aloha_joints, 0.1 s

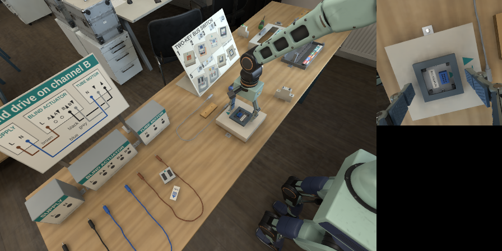R joints 8 32 0 107 0 41 -99, 500 -66 84, 0 1 -100, 100 1 0, 96. Torso joints 407. Base. Camera 284 413 743, 45 -34 -83, -72 -68 -12
[0.145, 0.564, 0.004, 1.870, 0.003, 0.712, -1.720, 0.70, 0.407, 0.000, 0.000, 0.000]

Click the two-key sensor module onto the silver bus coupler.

[0.091, 0.511, 0.009, 1.842, 0.000, 0.793, -1.647, 0.47, 0.407, 0.000, 0.000, 0.000]
